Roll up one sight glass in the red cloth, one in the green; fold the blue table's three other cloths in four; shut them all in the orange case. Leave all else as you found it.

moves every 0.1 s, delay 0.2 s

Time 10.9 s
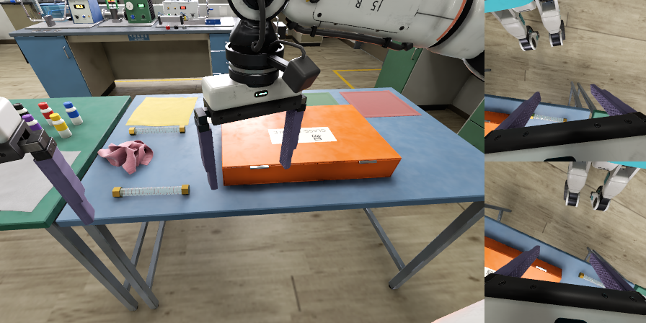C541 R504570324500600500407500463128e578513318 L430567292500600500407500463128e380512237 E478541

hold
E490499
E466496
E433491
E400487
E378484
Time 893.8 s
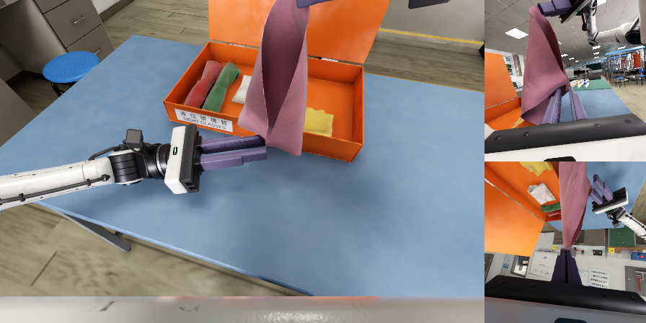C555 R517523326439544566427500432002e628507257 L511579316599484505505500400020e386564273 E500555

hold
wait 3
L500501500500500500497
L500501499500499500496
L501502499
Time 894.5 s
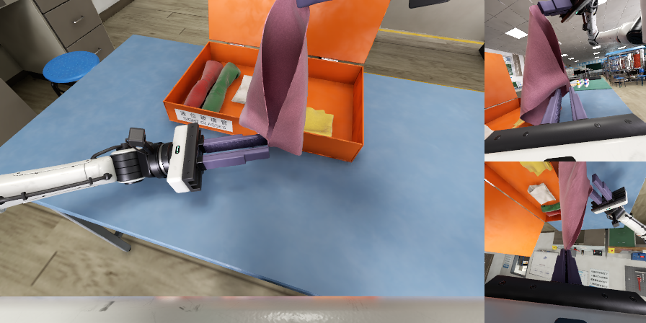C555 R517523326439544566427500432002e628507257 L512579316599484505505500400020e386565274 E500555

L501502499501500500500
L501502499
L502501499
L504500499
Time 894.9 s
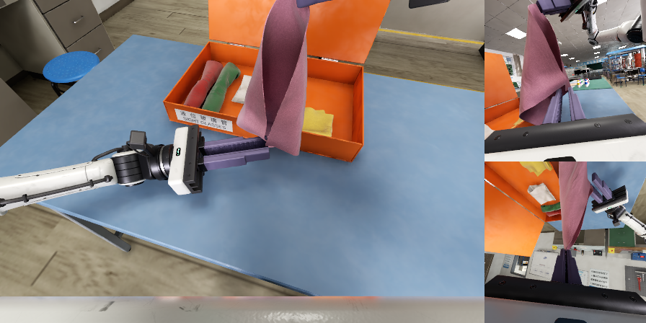C555 R517523326439544566427500432002e628507257 L512580316599484505506500400016e386565274 E500555

L505500500
L505500500
L504500500
L503500500
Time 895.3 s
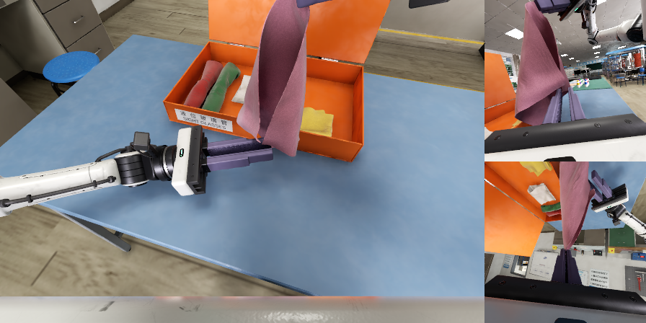C555 R517523326439544566427500432002e628507257 L514580316599484505505500400016e387566274 E500555

L503500500
hold
hold
hold
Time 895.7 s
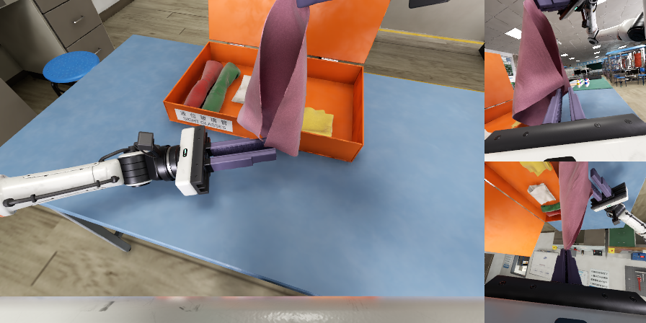C555 R517523326439544566427500432002e628507257 L516580316599484505506500400016e388567275 E500555

hold
hold
hold
hold
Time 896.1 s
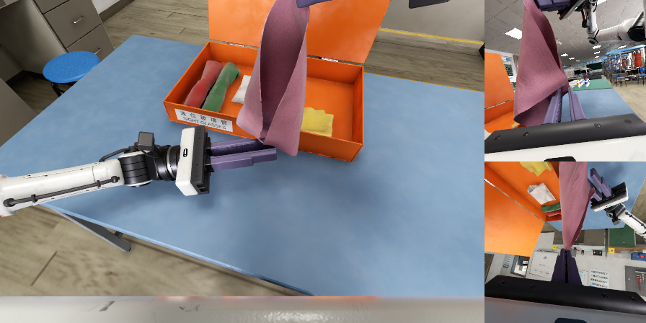C555 R517523326439544566427500432002e628507257 L516580316599484505506500400016e388567275 E500555

hold
hold
hold
hold
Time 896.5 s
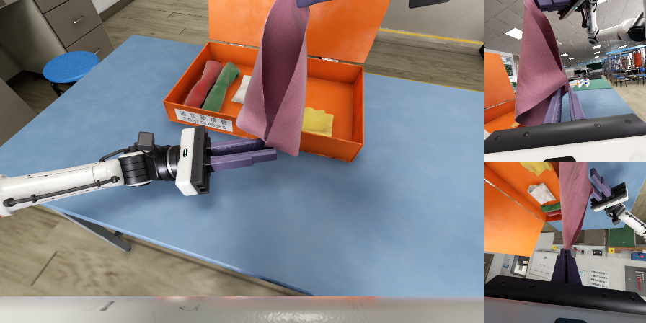C555 R517523326439544566427500432002e628507257 L516580316599484505506500400016e388567275 E500555

hold
hold
hold
hold
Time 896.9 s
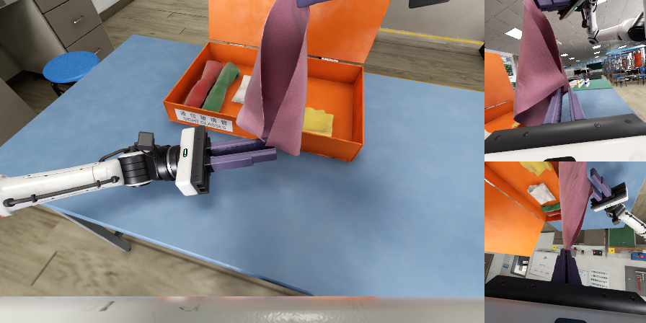C555 R517523326439544566427500432002e628507257 L516580316599484505506500400016e388567275 E500555

hold
hold
hold
hold
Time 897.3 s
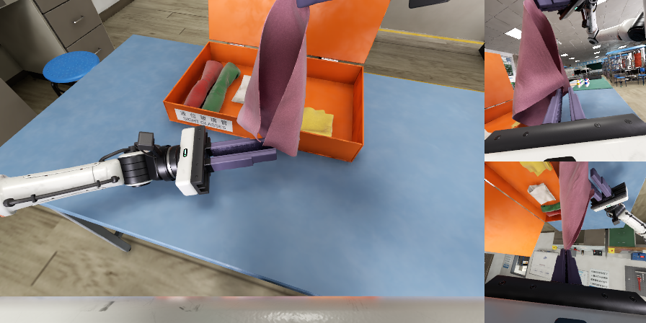C555 R517523326439544566427500432002e628507257 L516580316599484505506500400016e388567275 E500555

hold
L499499500
L499499501
L498498501499500500500
hold
L499499501
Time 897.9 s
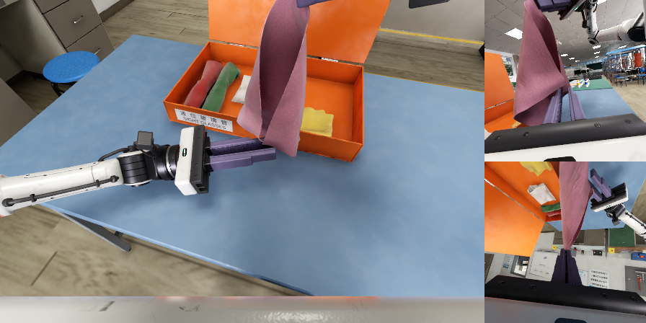C555 R517523326439544566427500432002e628507257 L515579316599484505506500400016e388566275 E500555

hold
L500500500
hold
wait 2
L500500500500500500484
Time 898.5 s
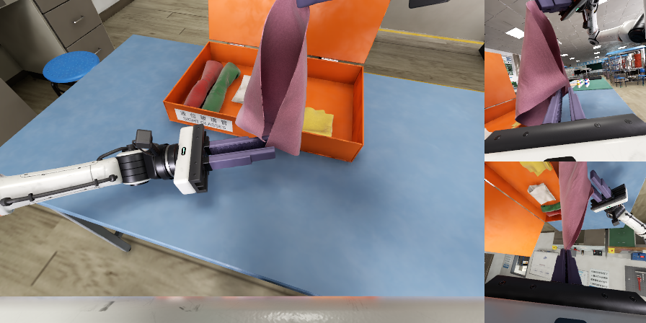C555 R517523326439544566427500432002e628507257 L515579316599484506506500400016e388566275 E500555

hold
hold
hold
hold
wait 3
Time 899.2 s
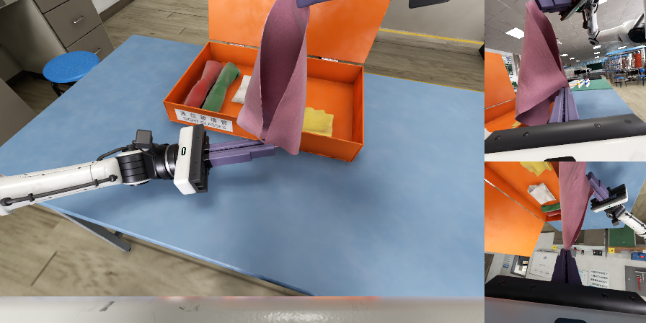C555 R517523326439544566427500432002e628507257 L515579316599484506506500400002e388566275 E500555

hold
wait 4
R500500501499501500500 L498499500500500501500
R500501502498503499500 L496499501500500502500
R499501502497506498500 L492499502500499504500
